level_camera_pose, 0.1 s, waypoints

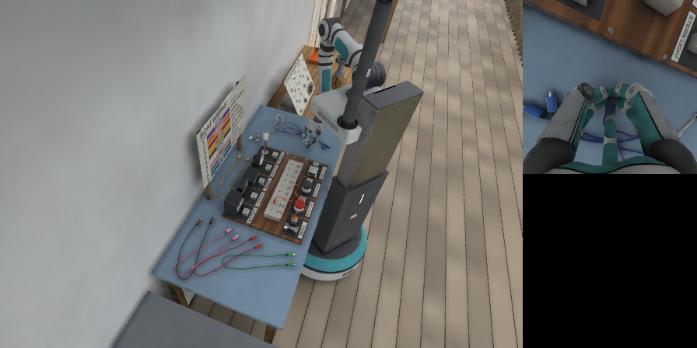R 342 1351 1430, -25 92 -32, -59 12 80, 6, tips 0 -11 146, 13 -4 147, 8 7 145, -5 9 145, -11 -4 145. Base. Camera 2196, 3 76 65, 100 -4 0
R585838607475592468441512580006t500500500i500500500m500500500r500500500l500500500 B500500500

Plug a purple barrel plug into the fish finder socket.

R584838606491599487443505582000t500502499i493503496m497499499r501497499l504502498
